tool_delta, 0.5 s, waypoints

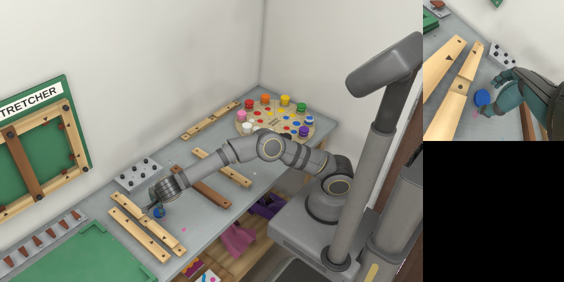R -188 991 814, 0 100 0, -45 0 89, 53, tips 13 7 104, 18 72 106, 4 72 105. Base. Camera 1019, -1 65 76, 100 1 0

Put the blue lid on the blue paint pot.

R499499519500500500494t500504500i500497500m500496500 B500500500
